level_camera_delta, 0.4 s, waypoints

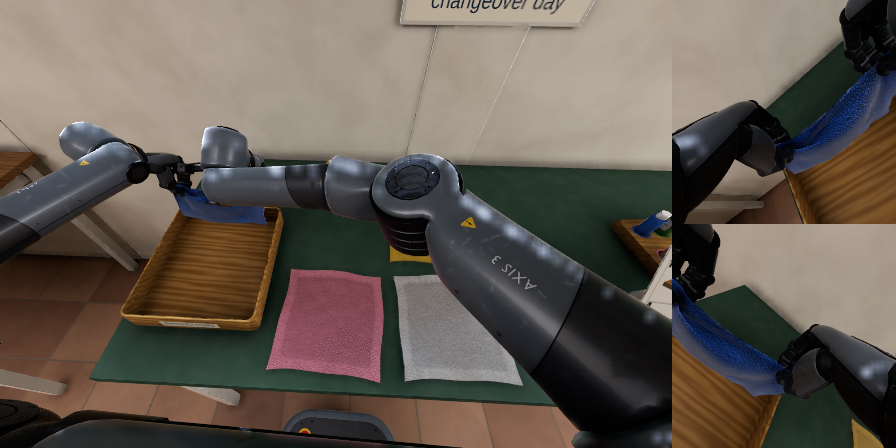R -218 470 507, -1 100 1, -3 -1 100, 0, tips 18 44 120, 25 60 124, 6 60 125, -13 55 121. L -398 469 507, 0 100 0, -12 0 -99, 3, tips 17 -40 122, 25 -59 125, 6 -59 125, -13 -52 121. Base. Head 4 50. Camera 628, 0 77 64, 100 0 0

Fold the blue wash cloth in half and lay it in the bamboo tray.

R500514501503496500500t503522489i499482493m500490495r500501500 L501518504501499500497t504473487i498520491m500512495r500500500 B500500500 E500500
